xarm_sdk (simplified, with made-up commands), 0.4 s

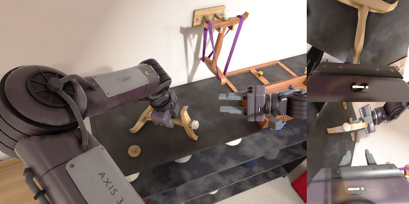R 478 -107 1162, 61 73 -31, 24 21 95, 44. L 526 52 1076, 4 -33 -94, 75 -62 24, 21. Base. Camera 130 251 1661, 64 -21 -74, -33 -94 -2
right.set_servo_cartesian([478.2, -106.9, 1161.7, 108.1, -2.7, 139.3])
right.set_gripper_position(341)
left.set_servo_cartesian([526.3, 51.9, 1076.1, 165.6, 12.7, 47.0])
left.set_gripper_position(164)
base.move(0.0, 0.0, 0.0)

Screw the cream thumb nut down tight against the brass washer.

right.set_servo_cartesian([478.4, -107.2, 1161.6, 108.1, -2.7, 139.3])
left.set_servo_cartesian([526.7, 52.4, 1074.4, 165.3, 13.0, 47.0])
left.set_gripper_position(295)
base.move(-0.1, 0.1, 0.0)
